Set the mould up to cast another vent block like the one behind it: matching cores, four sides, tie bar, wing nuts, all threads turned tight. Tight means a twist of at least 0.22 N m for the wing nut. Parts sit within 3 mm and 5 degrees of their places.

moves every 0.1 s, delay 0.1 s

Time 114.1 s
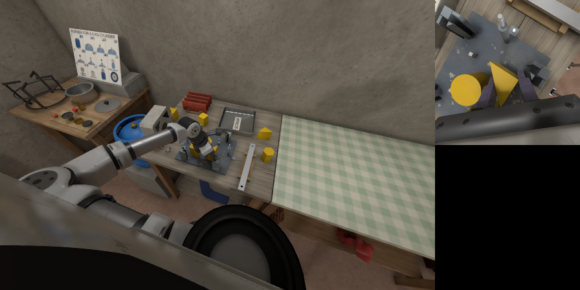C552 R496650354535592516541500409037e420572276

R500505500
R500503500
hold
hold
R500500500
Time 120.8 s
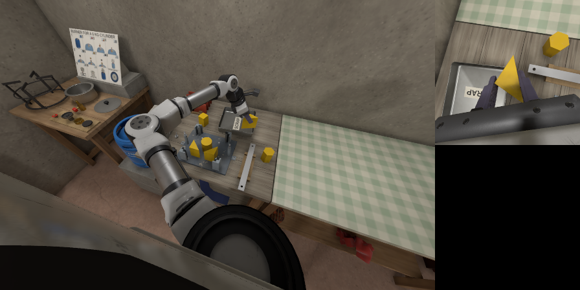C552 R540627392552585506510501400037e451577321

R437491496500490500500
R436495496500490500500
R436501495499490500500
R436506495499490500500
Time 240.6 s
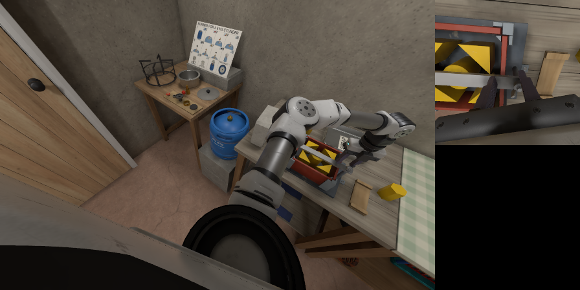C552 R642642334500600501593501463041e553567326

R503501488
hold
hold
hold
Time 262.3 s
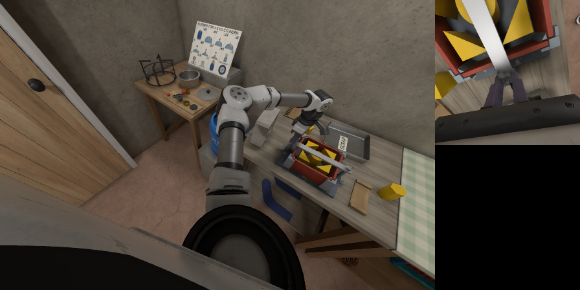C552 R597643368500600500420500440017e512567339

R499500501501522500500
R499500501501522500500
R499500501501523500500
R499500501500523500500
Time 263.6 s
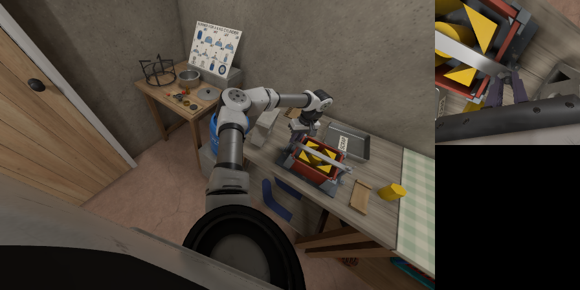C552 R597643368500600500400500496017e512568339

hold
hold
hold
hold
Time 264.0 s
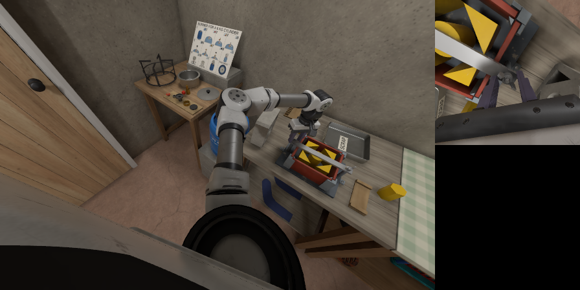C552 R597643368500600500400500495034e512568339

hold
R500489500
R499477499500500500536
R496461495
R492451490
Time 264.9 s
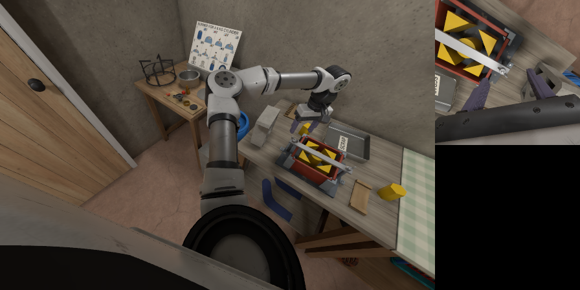C552 R591616360501600500400501495070e504555337

R495484494
hold
R500500500
R501500500500501500500
hold
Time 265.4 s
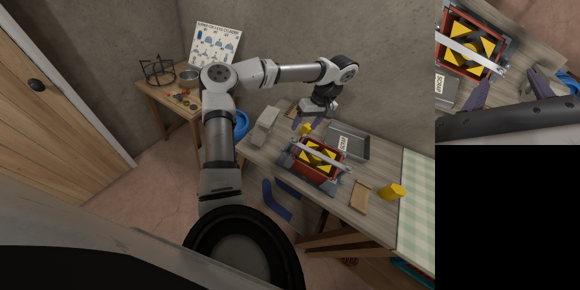C552 R589610358500600500400500495070e501550335

R500500500
hold
hold
hold
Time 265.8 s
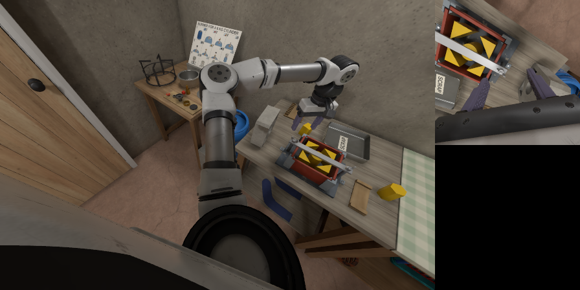C552 R589610358500600500400500496070e501550335

hold
hold
hold
hold
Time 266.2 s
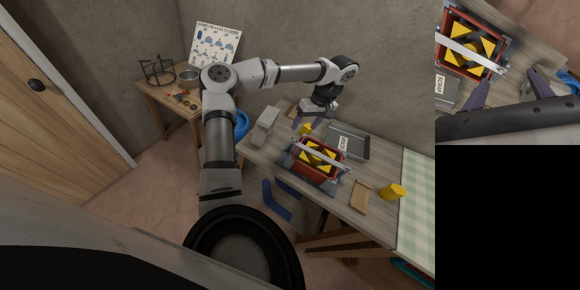C552 R589610358500600500400500496070e501550335

done
